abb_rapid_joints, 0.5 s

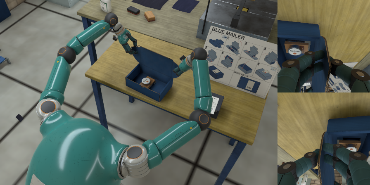R joints 115 57 -44 67 95 -89 -134, 685 -143 959, 23 47 -85, -97 18 -17, 0, tips 0 -9 145, 12 6 145, -12 5 146. L joints 124 57 -61 57 -72 84 35, 700 138 962, 20 -49 -85, 98 10 17, 0, tips 0 9 145, 12 -6 146, -12 -6 145. Torso joints 300. Base. Camera -284 -489 1976, 55 34 -77, 51 -86 -1
T_ROB_R: MoveAbsJ [114.8,56.7,-44.0,66.6,94.8,-89.3,-134.4], vmax, fine, tool0;
T_ROB_R: g_MoveTo 0.0;
T_ROB_R: Set_thumb [0.0,-9.2,144.7];
T_ROB_R: Set_index [11.5,5.7,145.4];
T_ROB_R: Set_middle [-11.5,5.0,146.2];
T_ROB_L: MoveAbsJ [123.8,56.9,-61.2,57.3,-72.0,84.0,34.9], vmax, fine, tool0;
T_ROB_L: g_MoveTo 0.0;
T_ROB_L: Set_thumb [0.0,8.9,144.8];
T_ROB_L: Set_index [11.5,-5.5,146.4];
T_ROB_L: Set_middle [-11.5,-5.8,145.5];
Set_torso [300.1];
Set_base [0.0,0.0,0.0];

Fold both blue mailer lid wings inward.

T_ROB_R: MoveAbsJ [116.9,59.4,-48.2,80.2,89.9,-88.5,-81.1], vmax, fine, tool0;
T_ROB_R: Set_thumb [0.0,11.7,133.1];
T_ROB_R: Set_index [11.5,-9.3,138.0];
T_ROB_R: Set_middle [-11.5,-13.0,137.3];
T_ROB_L: MoveAbsJ [127.1,61.4,-66.2,73.0,-77.4,80.0,88.5], vmax, fine, tool0;
T_ROB_L: Set_thumb [0.0,-13.2,132.1];
T_ROB_L: Set_index [11.5,12.2,137.1];
T_ROB_L: Set_middle [-11.5,8.3,137.9];
Set_torso [296.0];
